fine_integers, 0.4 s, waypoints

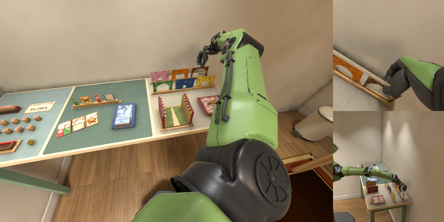R 502 -740 108, 10 0 -100, 85 -53 8, 19, tips 15 30 124, 24 63 125, 6 63 126, -10 40 66. Base. Head -43 49. Camera 107 -54 509, 48 -45 -76, -68 -73 0
50179,-73977,10839,27006,15039,1324,1860,1519,2971,12442,2387,6329,12500,595,6333,12553,-1027,4050,6589,0,0,0,-7541,8563

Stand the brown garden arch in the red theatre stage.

50094,-73983,9228,26894,14966,1143,1256,1524,3222,12442,2386,6097,12502,595,6100,12555,-1029,4050,6579,3,0,6,-7538,8563
